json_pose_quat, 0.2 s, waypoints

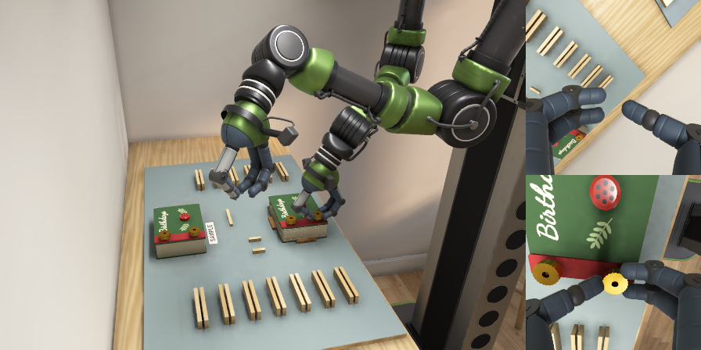R 389 30 882, 0 0 -100, -98 -20 0, 15, tips 0 -17 128, 12 15 130, -12 15 130. L 618 267 1112, 12 18 -98, 75 63 21, 16, tips 0 17 129, 12 -16 131, -12 -16 131. Base. Camera 726 867 1484, -21 -85 -48, -97 23 1
{"right": {"position": [0.389, 0.030, 0.882], "rotation": [0.002, 0.775, -0.631, -0.001], "gripper": 0.015, "thumb": [0.000, -0.017, 0.128], "index": [0.012, 0.015, 0.130], "middle": [-0.012, 0.015, 0.130]}, "left": {"position": [0.618, 0.267, 1.112], "rotation": [0.017, 0.419, 0.902, 0.108], "gripper": 0.016, "thumb": [0.000, 0.017, 0.129], "index": [0.012, -0.016, 0.131], "middle": [-0.012, -0.016, 0.131]}, "base": [0.000, 0.000, 0.000]}

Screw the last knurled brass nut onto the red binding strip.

{"right": {"position": [0.389, 0.029, 0.883], "rotation": [0.003, 0.598, -0.802, 0.000], "gripper": 0.000, "thumb": [0.000, -0.007, 0.124], "index": [0.012, 0.007, 0.126], "middle": [-0.012, 0.008, 0.127]}, "left": {"gripper": 0.015, "thumb": [0.000, 0.016, 0.129], "index": [0.012, -0.015, 0.130], "middle": [-0.012, -0.016, 0.130]}}
